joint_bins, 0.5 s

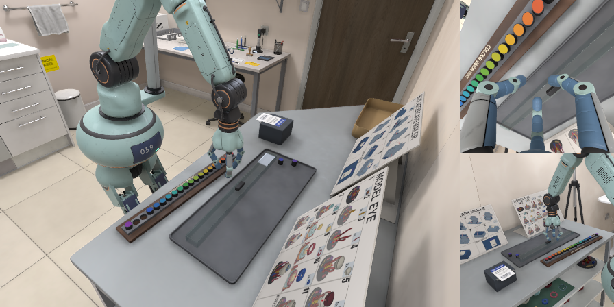R joints -1 30 112 -1 33 -9, 447 10 88, -1 0 -100, 98 18 -1, 42, tips 0 -29 146, 25 14 146, -25 15 147. Torso joints 300. Base. Camera 798 -527 604, -44 69 -58, 84 55 2

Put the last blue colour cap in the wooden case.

102 141 101 124 142 228 76 128 128 128 128 128 128 128 128 128 128 128 128 128
